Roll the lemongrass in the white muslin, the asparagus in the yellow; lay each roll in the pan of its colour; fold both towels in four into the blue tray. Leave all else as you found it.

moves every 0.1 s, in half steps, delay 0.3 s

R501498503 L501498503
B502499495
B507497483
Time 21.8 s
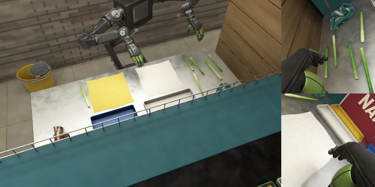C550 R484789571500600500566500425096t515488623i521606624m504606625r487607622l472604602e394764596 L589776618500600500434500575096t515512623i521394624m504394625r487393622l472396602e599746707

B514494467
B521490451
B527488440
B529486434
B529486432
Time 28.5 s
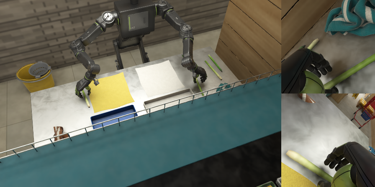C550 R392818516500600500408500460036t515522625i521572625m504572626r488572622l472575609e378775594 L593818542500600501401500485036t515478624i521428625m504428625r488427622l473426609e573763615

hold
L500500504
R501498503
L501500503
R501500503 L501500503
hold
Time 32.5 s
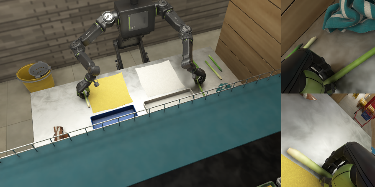C550 R392820516500600500408500460013t515532625i521560626m504559626r487556621l472556609e378775594 L593820542500600501401500485013t515468624i521440625m504440625r488442622l472443609e573765615

R501462503 L502464505
R501464503 L503464504
R501474503 L501474503
R501480503 L499482502
L501488503
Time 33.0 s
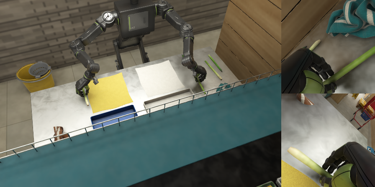C550 R392814516500600500408500460013t515532624i521560626m504559626r487556621l472556609e377773594 L593814542500600500401500485013t515468624i521440625m504440625r488442622l472443609e574761615

L501494503
hold
hold
L486490509500506500500
L470480514498512499500
R501496503 L456474520498518499500
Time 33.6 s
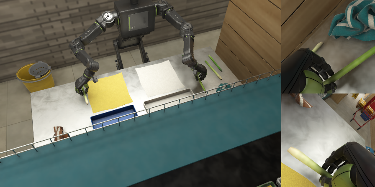C550 R392811516500600500408500460013t515532624i521560626m504559626r487556621l472556609e377772593 L593811542500600501401500485013t515468624i521440625m504440625r488442622l472443609e574759615

L446476521499526502500
L442482524499530502500
L441490526500534500500
L441496526502536501500
L443498527502536501500
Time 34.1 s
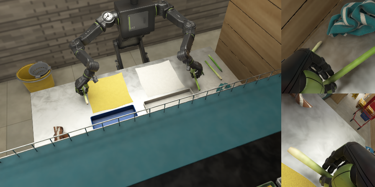C550 R392811516500600500408500460013t515532624i521560626m504559626r487556621l472556609e377772593 L584806545500600500400500498013t515468624i521440625m504440625r488442622l472443609e581758619

L446500526500534500500t499493499m500502500r500502499
L447504524499534502500
L447504524501536503500
L449504525502536501500
L447504524500536500500
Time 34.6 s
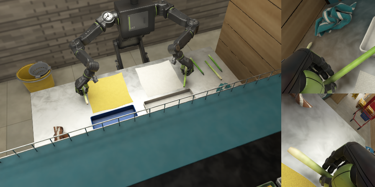C550 R392811516500600500408500460013t515532624i521560626m504559626r487556621l472556609e377772593 L567806552501600499406501533014t515468625i521440625m504440625r487442621l472443609e587758624

L447504524500534500500
L446504526500534500500
L446504526500536500500
L449504525499536502500e503510504
L449504525501536503500e503514504
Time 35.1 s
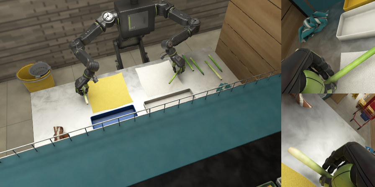C550 R392811516500600500408500460013t515532624i521560626m504559626r487556621l472556609e377772593 L554807557500600500420501560013t515468625i521440625m504440625r487443621l472443609e589758626

L447504524502536501500e500508500
L447504524500534500500
L444502525499536502500
L447506524499534502500
L454516523500530500500
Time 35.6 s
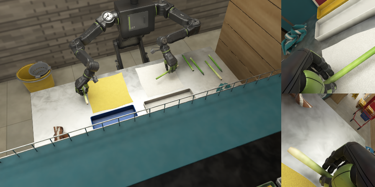C550 R392811516500600500408500460013t515532624i521560626m504559626r487556621l472556609e378772593 L539809563500600500444500583013t515468625i521440625m504440625r487443621l472443609e590760627

L459526522500526500500
L474532516500516500500
L488534510
L497530505499502502500
L498522504
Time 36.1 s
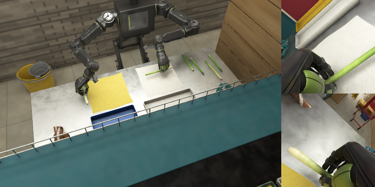C550 R392811516500600500408500460013t515532624i521560626m504559626r487556621l472556609e378772593 L526813569500600500470501595013t515468625i521440625m504440625r487443621l472443609e589762626

L501510503500500500500
hold
hold
Lt499494498r500501500
Lt500498500i500501500m500501500r500501500
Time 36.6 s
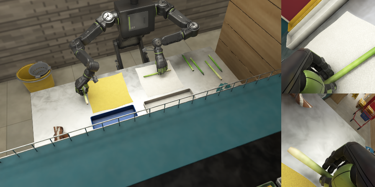C550 R392811516500600500408500460013t515532624i521560626m504559626r487556621l472556609e378772593 L524820570500600500473500596013t515468625i521440625m504440625r487443621l472443609e588766626

Lt500501500i500499500m500499500r500499500l500499500
Lt500503500i500497500m500496500r500496500l500496500
Lt500505500i500495500m500494500r500494500l500494500
Li500495500r500493500l500493500
L501498503t500502499i500497500m500498500l500492500
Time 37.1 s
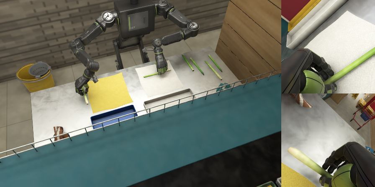C550 R392811516500600500408500460013t515532624i521560626m504559626r487556621l472556609e378772593 L524820570500600500473500596016t515470625i521439626m504439626r487442621l472443609e588766626

Lt500499499
hold
Lr500499500
hold
hold
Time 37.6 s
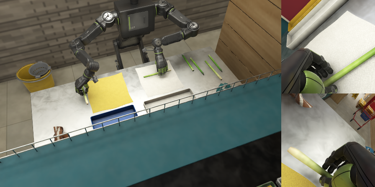C550 R392811516500600500408500460013t515532624i521560626m504559626r487556621l472556609e378772593 L524820570500600500473500596024t514473624i521434626m504434626r487434621l472432609e588766626

L501484503
L501468503
L501462503
L502466501
L502478501
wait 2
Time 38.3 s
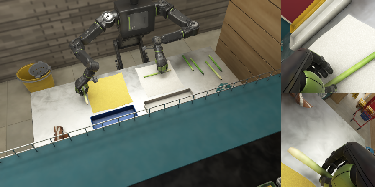C550 R392811516500600500408500460013t515532624i521560626m504559626r487556621l472556609e378772593 L524815570500600499473500596024t514472624i521434626m504434626r487434621l472432609e588763626

L501498503
R504494505 L503496504
R515486510498496499500 L512488502500494500500
R527476517498490499500 L527478500500488500500
R545472526500484500500 L541470499500480500500
R562476532500478500500e496486500 L553468498500476500500
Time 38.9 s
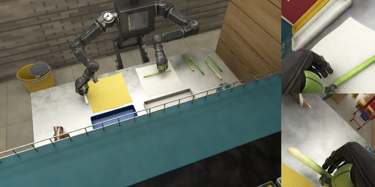C550 R392811516500600500408500460013t515532624i521560626m504559626r487556621l472556609e378772593 L524812570500600500473500596024t514472624i521434626m504434626r487434621l472432609e588761626

R575484537500474500500 L564474499500472500500
R581490540500472500500 L567484501500470500500t501501500i500499500m500499500r500499500l500499500
R589496542500470500500 L570490505500468500500
R588500544500470500500 L570494505500468500500i500499500m500499500
R586500543500470500500e514498487 L570496505500468500500
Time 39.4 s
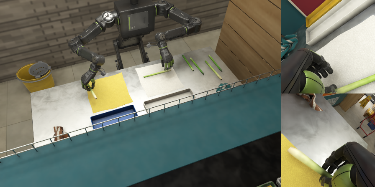C550 R405806523500600499416500446013t515532624i521560626m504559626r487556621l472556609e376770594 L535806569500600500456500590024t514472624i521434626m504434626r487434621l472432609e592758629

R587500541500470500500e516488481 L572496504500468500500t500501500i500499500m500499500r500499500l500499500
R587498541501470498500e523490478 L570498505500468500500
R586498543503470499500e526490475 L570498505501468498500i500499500m500499500r500499500l500499500
R586500543502472501500e533492472 L570496505501470498500t500501500
R586500543500472500500e535490471 L572496504498468499500i500499500m500499500r500499500l500499500
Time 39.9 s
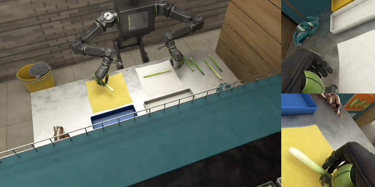C550 R429806533500600499434499425013t515532624i521560626m504559626r487556621l472556609e379770591 L554804569499600500431500573026t515474624i521433626m504433626r487432621l472431609e598757636

R586500543501470498500e537490472 L570496505498468499500
R586498543501470498500e545484469 L570496505500468500500t500501500i500499500m500499500r500499500l500499500
R584500542500470500500e548484469 L570496505500470500500
R585500540500470500500e552480469 L570496505500470500500t500501500i500499500m500499500r500499500l501499500
R584500542500472500500e556488471 L568496504500468500500t500501500
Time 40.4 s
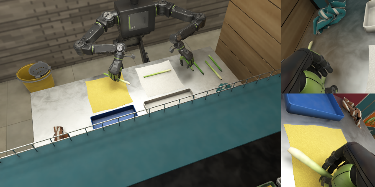C550 R452806544500600499457499410013t515532624i521560626m504559626r487556621l472556609e388767584 L573804570500600500413500549028t515475624i521431626m504432626r487431621l472429609e602757641

R584498542501472498500e561492473 L568494504499468497500t500501500i500499500m500499500r500499500l500498500
R584500542501470498500e565482475 L568498504499468497500t500501500l500499500
R584498542500470500500e567478476 L568496504500468500500t500501500i500499500m500499500r500499500l500499500
R584498542500470500500 L570494505500468500500t500501500
R584500542501470498500 L567496506500470500500t500502500i500499500m500499500r500499500l500499500
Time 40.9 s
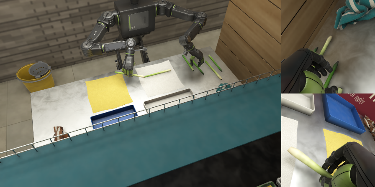C550 R478807556500600500486500401013t515532624i521560626m504559626r487556621l472556609e406762574 L594804571500600500402500519031t515476624i521430626m504430626r487430621l473428609e604757645

R585500540501470498500 L568496504501468498500t500501500
R584500542500470500500 L568496504499468497500t500501500i500499500m500499500r500499500l500499500
R584500542500470500500 L566498503499468497500l500499500
R582500541501472498500 L563506504500470500500
R574506536499476497500 L554520505500474500500
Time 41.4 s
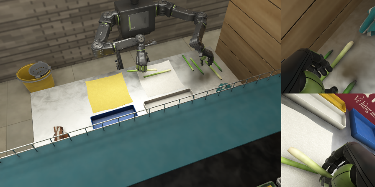C550 R499807566500600500511500401013t515532624i521560626m504559626r487556621l472556609e421761571 L611803571499600500400499492034t515477624i521429626m504429626r487428621l473427609e604757644

R560514531499480497500 L538534504499480497500
R538526522501488498500 L521538502499486497500
R518530514 L510534503
R506522505 L502518501500498500500
hold
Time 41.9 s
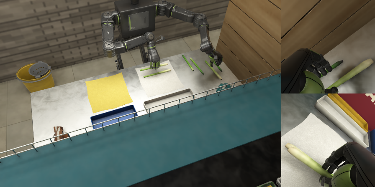C550 R520809575500600499535500406013t515532624i521560626m504559626r487556621l472556609e439762571 L627808572499600500406500467035t515478624i521428626m504428626r487428621l473426609e602758641

hold
hold
hold
hold
R495498502
R493498501 L495496502
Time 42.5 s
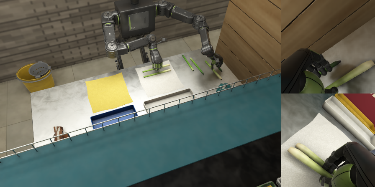C550 R523814577500600500537500407013t515532624i521560626m504559626r487556621l472556609e442764571 L629813572500600500407500464035t515478624i521428626m504428626r487428621l473426609e601760640

hold
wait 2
R497502501 L499502502
R497506501 L497508501
R497510501 L497514501
R497514501500498500500 L497518501
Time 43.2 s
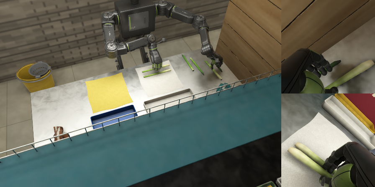C550 R522814577500600500537500407013t515532624i521560626m504559626r487556621l472556609e441764571 L628813572500600500407500464035t515478624i521428626m504428626r487428621l473426609e601760640

R497516501 L497520501
R497514501 L497520501499498497500
R497510501 L497516501
R497508501 L497510501
hold
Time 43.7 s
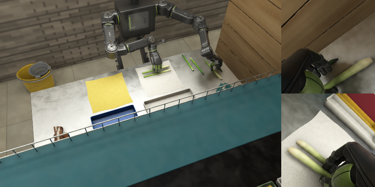C550 R522818577500600500538500407013t515532624i521560626m504559626r487556621l472556609e441766571 L628817572500600500407500464035t515478624i521428626m504428626r487428621l473426609e601762640

hold
hold
R497498501500500500500 L497498501
hold
hold
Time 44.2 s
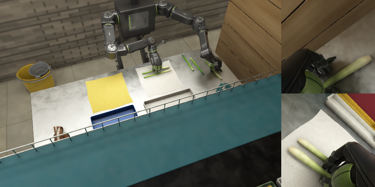C550 R522819577500600499537499407013t516532625i521560626m504558626r487556621l472556609e441767571 L628820572501600500407501463035t515478624i521428626m504428626r487428621l473426609e600764639

hold
Rt500508498i500496499m500498499r500501500 Lt500497501i500505500m500504500r500503500l500503500
Rt500503499i500498499m500499499r500501500 Lt500495501i500506500m500506500r500505500l500505500
Rt500499500i500501500m500501500l500501500 Lt500495500i500506500m500506500
Rt500497500i500503500m500503500r500502500l500503500 Lt500493500i500506500m500506500r500505500l500505500
Rt500496500i500505500m500505500r500504500l500505500 Lt500494500i500506500m500506500r500505500l500505500
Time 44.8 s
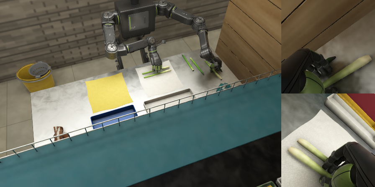C550 R522819577500600499537499407013t516532625i521560626m504559626r487556621l472556609e441767571 L628820572501600500407500463033t515477624i521429626m504429626r487429621l472426609e600764639

Rt500497500r500504500 Lt500495500i500506500m500506500r500505500l500505500
Lt500493499i500507499m500506499r500505500l500505500
Lt500496499i500502499m500502499r500508500l500509500
Rm500501500 Lt501492498i499503499r500508500
Lt501490497i499504499m501502499
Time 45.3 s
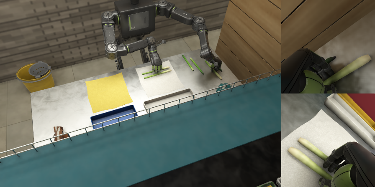C550 R522819577500600499537499407022t515527625i521564626m504563625r487560621l472560609e441767571 L628820572501600500407500463016t515469625i521439626m504439626r487437621l472435609e600764639

Lr501501500
Rm500501501 Li500505498m500502499r501502499
hold
Lt500492498
hold
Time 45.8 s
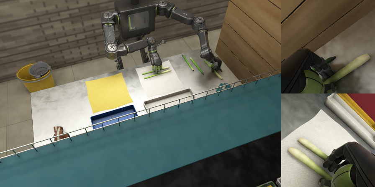C550 R522819577500600499537499407023t515527625i521565626m504564625r487561621l472561609e441767571 L628820572501600500407500463013t515468625i521440626m504440626r487443622l472444609e600764639

hold
R497496501 L497492501
R497494501 L497488501
R497484501 L497480501
R496474503t500501500m500501499r500503500l500507500 L499472502
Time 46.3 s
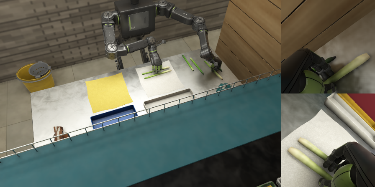C550 R522819577500600499537499407023t515527625i521565626m504564626r487561621l472561609e441767571 L628820572501600500407500463013t515468625i521440625m504440625r487444622l472444609e600764639

R497470501500500500500r500504500 L499468502
R499470502 L496468503
R499476502 L496474503
R497482501 L497480501
R497488501t499501500m500499500
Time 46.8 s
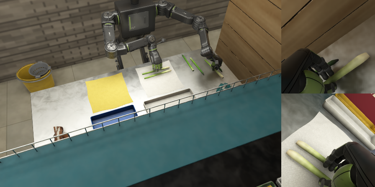C550 R522815577500600499537499407023t515528625i521565626m504565625r487564621l472566609e441764571 L629815572501600500407500463013t515468625i521440625m504440625r488444622l472444609e601761640

L497494501
hold
hold
R491494500 L487482504500504500500
R482486500 L472470506499510502500
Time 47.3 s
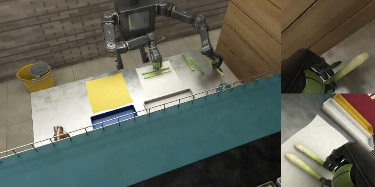C550 R522811577500600500537500407021t515529625i521565626m504565625r487565621l472568609e441762571 L628812572501600500407500463013t515468625i521440625m504440625r488444622l472444609e601760640

R473478500 L456462506499518502500
R467474499m500501500r500501501 L441466505500524500500
R460476495 L429476501500530500500
R455478495502502501500t500499500m500501500r500501500l500501500 L423486500500532500500
R452484493 L419494500502534501500
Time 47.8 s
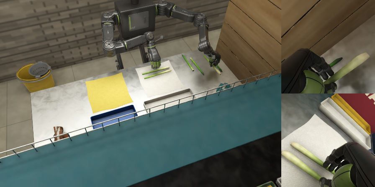C550 R519808576500600500537500407021t515529625i521565626m504564625r487565621l472568609e438761570 L622806573500600500404500472013t515468625i521440625m504440625r488444622l472444609e603758642

R450490492t500498500i500501500m500501500r500501500 L420498499502534501500
R448496491 L420500499500536500500
R450498492500502500500t500498500i500502500m500502500r500502500l500502500 L420500499499536502500
R448498491 L420498499499536502500t499492498i500504499m500501500
R448498491i500502500m500502500 L420498499500534500500
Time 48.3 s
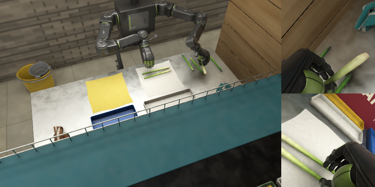C550 R506804574500600500536500407024t515527625i521566626m504566625r487567622l472568609e426758570 L601804572500600500400500503013t515468625i521440625m504440625r488444622l472444609e604757645

R449498489m500501500r500501500 L420498499500534500500
R451498490500502500500t501499500m500501500r500501500l501502500 L420500499502534501500
R450498492i500501500r500501500 L421500500502534501500
R450498492t500498500i500502500m500501500r500502500l500502500 L421500500499536502500
R450498492i500501500m500501500 L421498500499536502500
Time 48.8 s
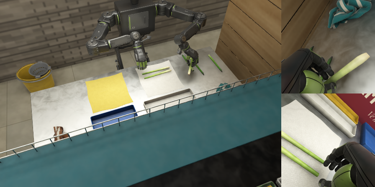C550 R493804571500600500536500407027t514526625i521568626m504568625r487569622l472570609e412758572 L580804572500600500406500535012t515467625i521440626m504440626r488444622l472444609e603757643

R450498492500502500500t500498500i500501500m500502500l500501500 L421498500500534500500
R451498490r500501500 L421498500500534500500
R451498490t500498500i500502500m500502500r500501500l500501500 L421500500500536500500
R450498492l500501500 L421500500499536502500
R452498493499502502500t500498500m500501500r500502500l500502500 L421500500499534502500
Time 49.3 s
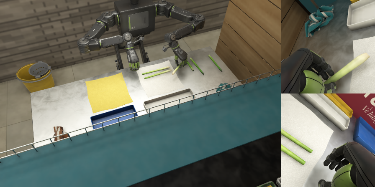C550 R479804568500600500534500406032t515524625i521570626m504570625r487571622l473573609e394758579 L557805571500600500425500566012t515467625i521440626m504440626r488444622l472444609e598757636

R452498493m500501500 L421500500500534500500
R453498491500502500500t500498500i500501500m500501500l500502500 L421500500500534500500
R450498492m500501500r500501500 L422498498499536502500
R452498493i500502500m500501500r500501500 L424500499499534502500
R456498493m500501500l500501500 L430510500500530500500
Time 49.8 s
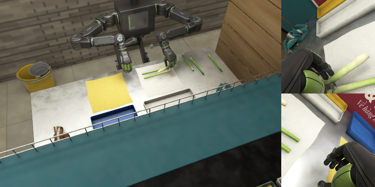C550 R466804566499600500533500406036t515521625i521572626m504572625r487573622l472575609e383757587 L537805571500600500447500585012t515467625i521440626m504440626r488444622l472444609e593757630

R461498493t500499500m500501500r500501500 L441520501500526500500
R469498495500502500500 L462530503499516502500
R479496498 L484534505
R489496499 L495522504
hold
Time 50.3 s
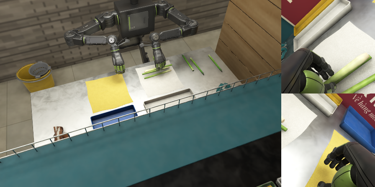C550 R453804563500600500532500405039t515520625i521574626m504574625r487574622l472576609e369757599 L518810570500600500473500596012t515467625i521440626m504440626r488444622l472444609e584760622

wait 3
R503498504
R504498505 L505498503t501492498i500505499m500502499l500501500
R504498505
hold
hold
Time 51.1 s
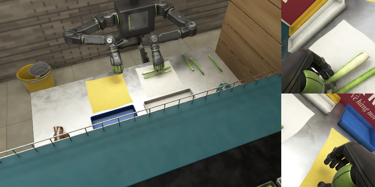C550 R452804563500600501532501405039t515520625i521574626m504574625r487575622l472576609e368757601 L517813570499600500473500596012t515467625i521440626m504440626r488444622l472444609e584761622

hold
L501498503
L503502504
L503504504
L500508504501500498500
L500508504
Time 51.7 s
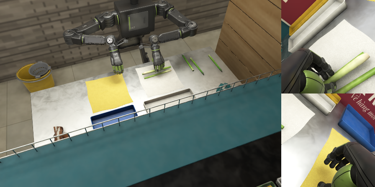C550 R452804563500600501532501405039t515520625i521574626m504574625r487575622l472576609e368757601 L518813570499600500473500596012t515467625i522440626m504441625r488444622l472445609e584761622

L500510504
L501508503
L501506503
L501504503
L501502503
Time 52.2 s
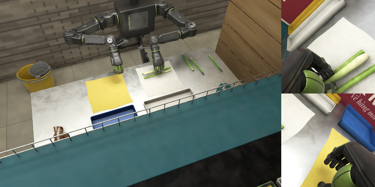C550 R452804563500600501532501405039t515520625i521574626m504574625r487575622l472576609e368757601 L518816571500600500473500596012t515467625i522440626m504441625r488444622l472445609e584763622

hold
L501498503
hold
hold
hold
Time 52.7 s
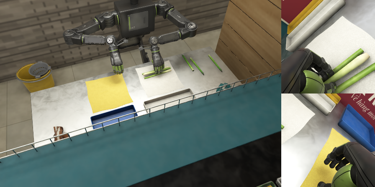C550 R452804563500600501532501405039t515520625i521574626m504574625r487575622l472576609e368757601 L518817571500600500473500596012t515467625i522440626m504441625r488444622l472445609e584763622

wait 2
Lt500496499i500503499m500501500
Lt500499500i500501500m500501500r500501500
Lt500502500i500498500m500498500r500498500l500498500
Lt500504500i500496500m500496500r500495500l500495500
Lt500505500i500495500m500495500r500494500l500494500
Lt500504500i500496500l500496500
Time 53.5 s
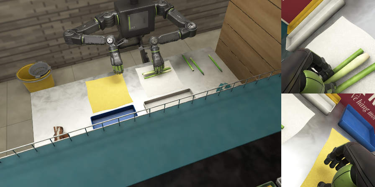C550 R452804563500600501532501405039t515520625i521574626m504574625r487575622l472576609e368757601 L518817571500600500473500596013t515468625i522440626m504440626r488445622l472445609e584763622

Lt500503500
hold
L502498501
Lt500501500
hold
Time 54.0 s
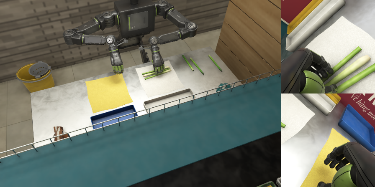C550 R452804563500600501532501405039t515520625i521574626m504574625r487575622l472576609e368757601 L518817571500600500473500596023t515472625i522435626m504435626r488439622l472439609e584763622

hold
L503482504
L506464505
L507456504t500499500r500496500l500494500
L507460504t500498500
L503474504i499501500
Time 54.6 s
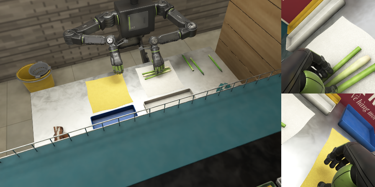C550 R452804563500600501532501405039t515520625i521574626m504574625r487575622l472576609e368757601 L518816571500600500473500596024t515474625i522434626m504435626r488438622l472439609e584763622

L501490503
hold
hold
B496501500
B483503500
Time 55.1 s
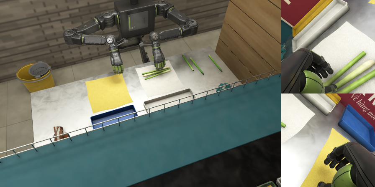C550 R452804563500600501532501405039t515520625i521574626m504574625r487575622l472576609e368757601 L519808571500600500473500596022t515472625i521435626m504435626r488434622l472433609e585758622

B468506500
B456508500
B454508500
B460506500
B477504500
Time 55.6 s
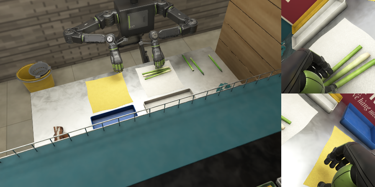C550 R451804571500600501532501405039t515520625i521574626m504574625r487575622l472576609e367757607 L518808579500600501473499596022t515472625i521435626m504435626r488434622l472433609e584758629

hold
hold
hold
hold
hold
